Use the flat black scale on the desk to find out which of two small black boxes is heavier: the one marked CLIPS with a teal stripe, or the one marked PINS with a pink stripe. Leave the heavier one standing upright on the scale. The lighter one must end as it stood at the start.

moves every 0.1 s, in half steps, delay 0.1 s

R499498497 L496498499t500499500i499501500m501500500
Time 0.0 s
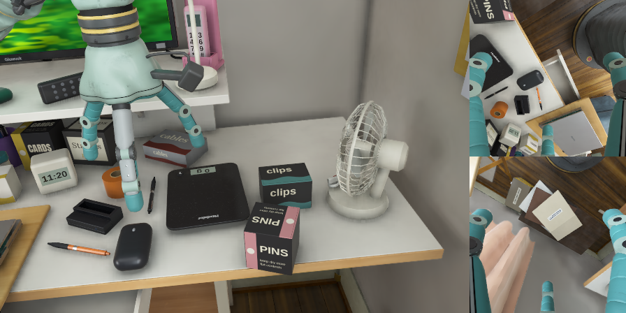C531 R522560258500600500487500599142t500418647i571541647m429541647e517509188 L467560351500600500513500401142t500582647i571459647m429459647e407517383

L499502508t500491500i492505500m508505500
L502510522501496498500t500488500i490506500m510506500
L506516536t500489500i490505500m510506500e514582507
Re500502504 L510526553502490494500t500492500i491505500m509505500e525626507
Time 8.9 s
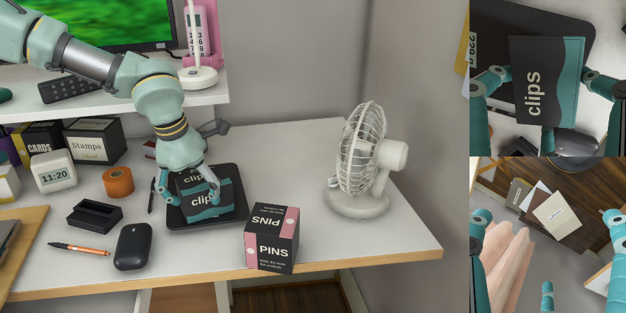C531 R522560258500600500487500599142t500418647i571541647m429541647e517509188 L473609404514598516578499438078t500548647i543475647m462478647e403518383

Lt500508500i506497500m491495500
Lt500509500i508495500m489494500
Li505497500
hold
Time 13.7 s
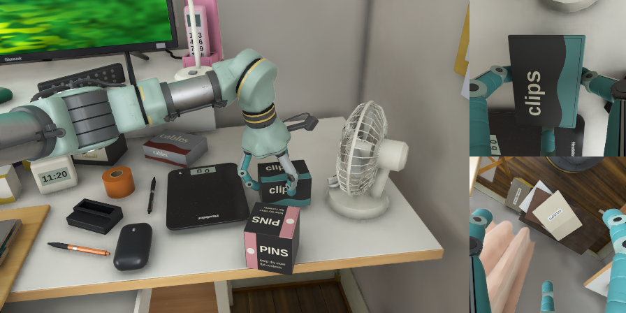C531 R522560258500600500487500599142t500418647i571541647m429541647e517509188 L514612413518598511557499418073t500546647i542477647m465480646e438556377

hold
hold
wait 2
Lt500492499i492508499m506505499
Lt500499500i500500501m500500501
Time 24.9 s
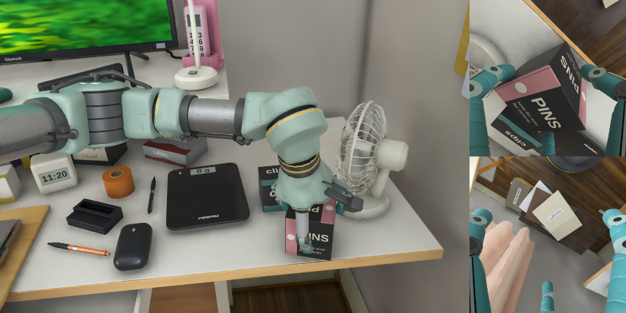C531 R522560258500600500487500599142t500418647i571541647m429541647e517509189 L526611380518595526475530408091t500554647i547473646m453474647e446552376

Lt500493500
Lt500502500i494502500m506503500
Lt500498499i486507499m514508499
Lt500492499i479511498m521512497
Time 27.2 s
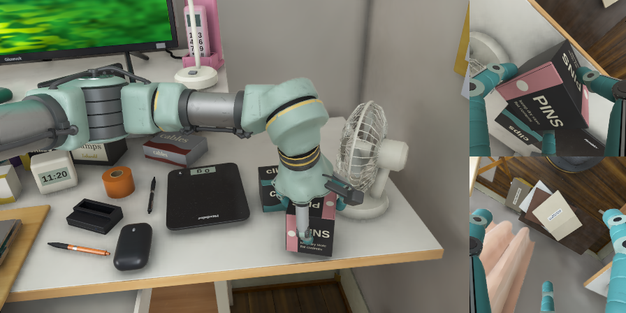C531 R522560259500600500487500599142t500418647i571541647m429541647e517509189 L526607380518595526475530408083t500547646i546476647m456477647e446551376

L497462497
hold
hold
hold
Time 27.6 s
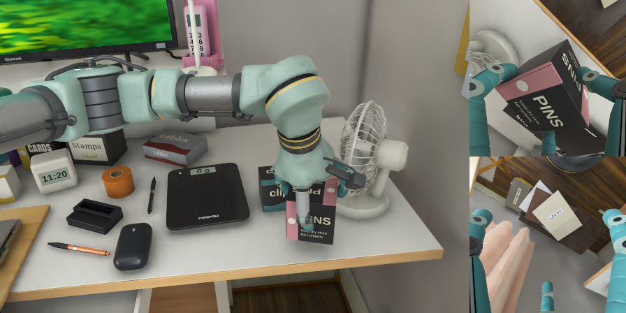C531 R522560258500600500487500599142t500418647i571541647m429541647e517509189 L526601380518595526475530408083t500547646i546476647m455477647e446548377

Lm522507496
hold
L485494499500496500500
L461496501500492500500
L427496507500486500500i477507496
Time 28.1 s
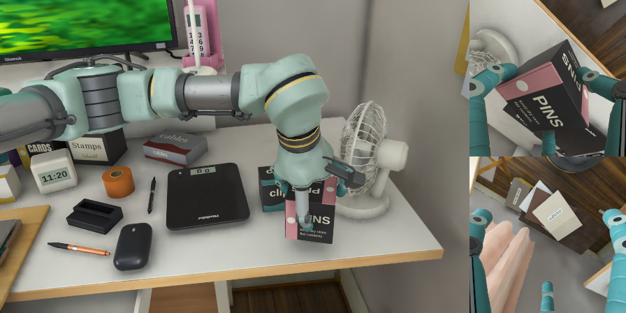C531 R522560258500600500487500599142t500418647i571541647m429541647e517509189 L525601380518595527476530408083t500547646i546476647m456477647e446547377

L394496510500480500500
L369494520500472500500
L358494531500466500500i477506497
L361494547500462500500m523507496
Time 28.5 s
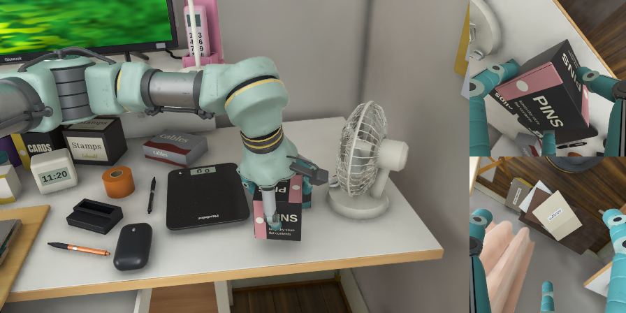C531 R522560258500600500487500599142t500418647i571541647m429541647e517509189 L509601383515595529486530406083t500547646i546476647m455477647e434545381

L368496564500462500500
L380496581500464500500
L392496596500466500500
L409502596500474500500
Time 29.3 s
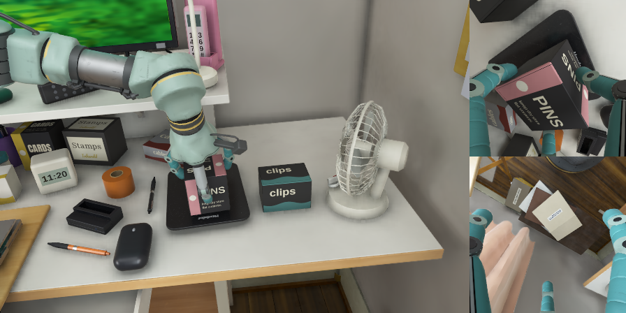C531 R522560258500600500487500599142t500418647i571541647m429541647e517509188 L477604407506595531514530406083t500547646i546476647m455477647e406530384

hold
hold
hold
hold
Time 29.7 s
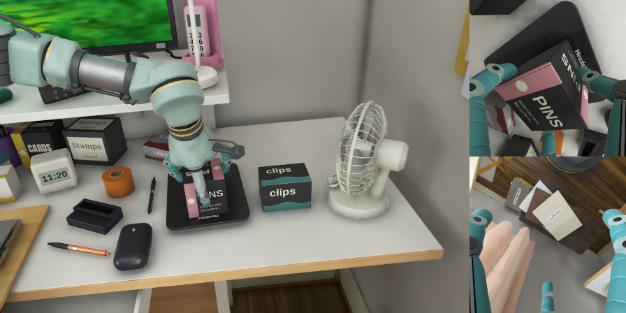C531 R522560258500600500487500599142t500418647i571541647m429541647e517509188 L476607407505595532515531406083t500547646i546476647m456476647e406530384

L498498499t500494500i483506498m517506498
Lt500498500i494502500m506502500
Lt500501500i501500500m499500500
Lt500502500i502499500m498499500
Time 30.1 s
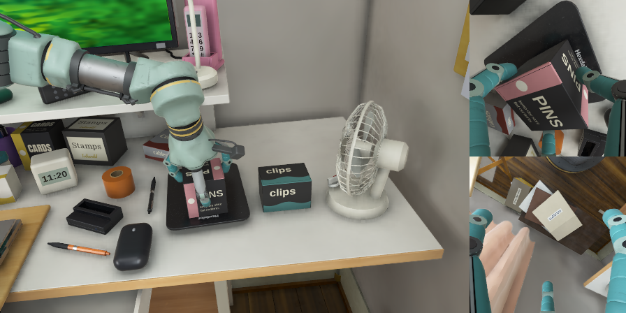C531 R522560258500600500487500599142t500418647i571541647m429541647e517509188 L476607408505595532515531406084t500547647i547476647m455476647e406530384

Lt500503500i502498500m498498500
Lt500504500i503498500m497498500
Lt500513500i509493500m491493500
Lt500520500i515489500m485489500
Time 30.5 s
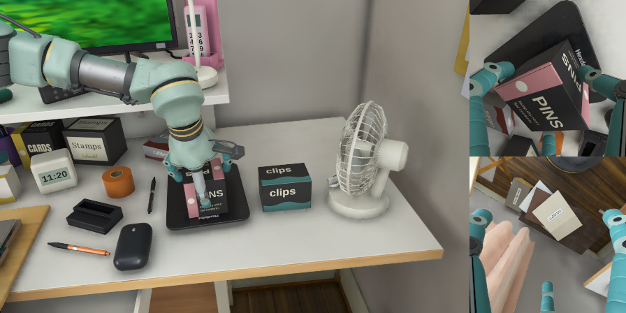C531 R522560258500600500487500599142t500418647i571541647m429541647e517509189 L476607408505595532515531406093t500552647i550474647m452474647e406530384

Lt500526500i519487500m480487500
Lt500518500m484490499
Lt500509500
Lt500505500
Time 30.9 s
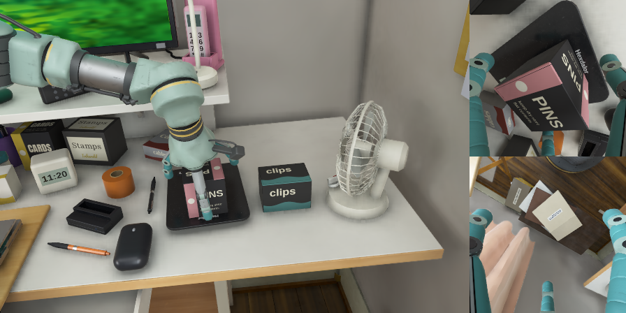C531 R522560258500600500487500599142t500418647i571541647m429541647e517509188 L476607408505595532515531406142t500579647i570460647m430460647e406530384

Lt500502500
hold
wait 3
L499494497
L499490497
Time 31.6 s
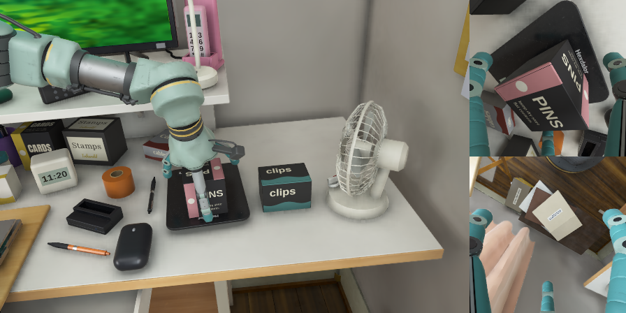C531 R522560258500600500487500599142t500418647i571541647m429541647e517509188 L476607408505595532515531406142t500582647i571459647m429459646e406530384

L499474497
L497452497
L497418497
L496392494
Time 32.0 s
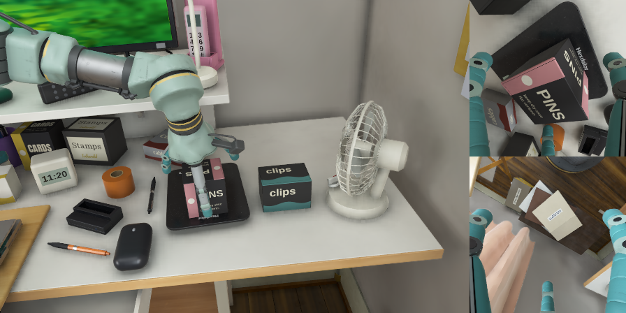C531 R522560258500600500487500599142t500418647i571541647m429541647e517509188 L477604408505595532515531406142t500582647i571459647m429459646e405529384

L491378478
L482380457
L474392433
L468410420
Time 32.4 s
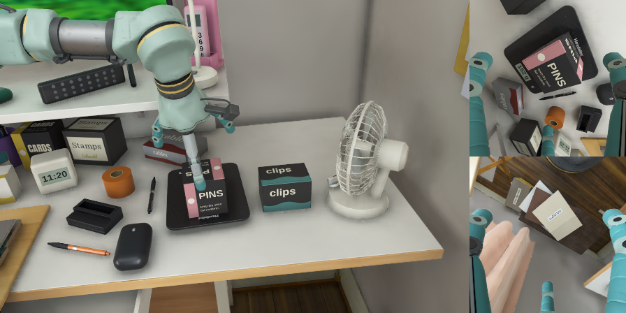C531 R522560258500600500487500599142t500418647i571541647m429541647e517509188 L475585404506595532515531406142t500582647i571459647m429459646e402525383

L469430422
L474450437
L482468461
L491484479
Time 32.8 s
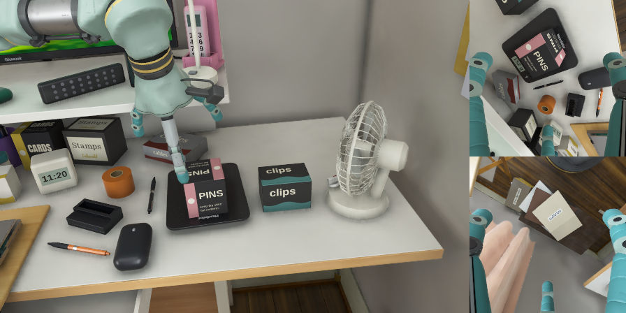C531 R522560258500600500487500599142t500418647i571541647m429541647e517509188 L471574393506595532515531406142t500582647i571459647m429459646e398521382

hold
hold
hold
hold
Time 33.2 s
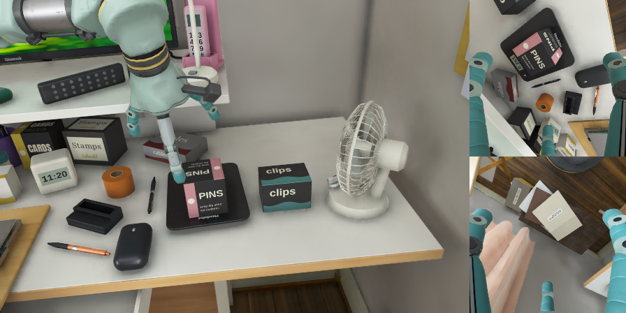C531 R522560258500600500487500599142t500418647i571541647m429541647e517509189 L470573391505595532515531406142t500582647i571459647m429459646e397521382

hold
hold
hold
hold
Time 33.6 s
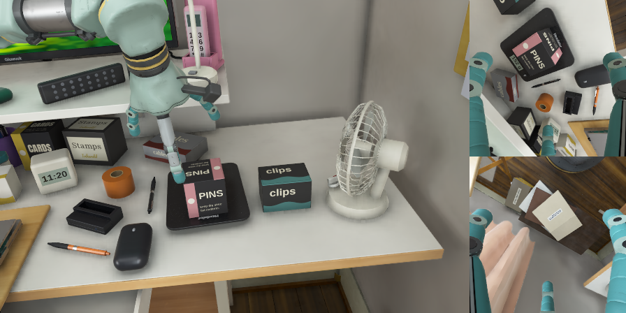C531 R522560258500600500487500599142t500418647i571541647m429541647e517509189 L470573391505595532515531406142t500582647i571459647m429459646e397521382

hold
hold
hold
hold
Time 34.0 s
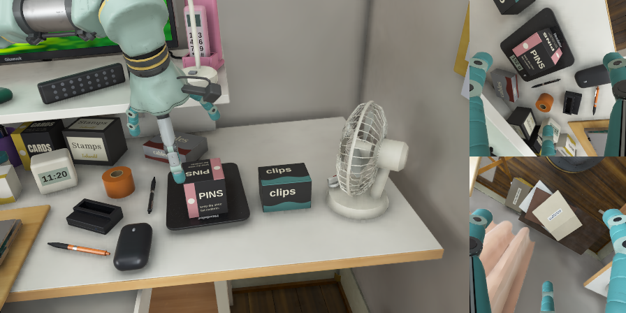C531 R522560258500600500487500599142t500418647i571541647m429541647e517509189 L470573391505595532515531406142t500582647i571459647m429459646e397521382

done
